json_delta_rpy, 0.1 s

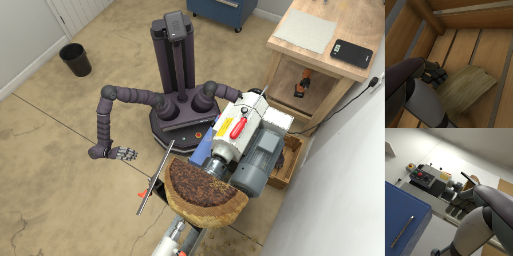R 463 -390 679, 42 84 -34, 17 30 94, 74, tips 15 -2 140, 21 86 141, 4 87 140, -13 87 136, -28 90 121. L 503 626 41, -26 -5 -96, -95 -16 27, 106, tips 15 24 137, 21 -98 141, 4 -95 142, -13 -97 137, -28 -110 119. Camera 1102 -148 2053, -47 9 -88, 24 97 -3

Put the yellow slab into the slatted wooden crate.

{"left": {"position": {"x": -0.2, "y": -0.1, "z": 1.1}, "grip": 1.00, "index": {"index_x": 0.5, "index_y": -2.8, "index_z": -0.1}, "middle": {"middle_x": 0.0, "middle_y": -5.3, "middle_z": -0.8}, "ring": {"ring_x": -0.4, "ring_y": -1.9, "ring_z": -0.5}}}
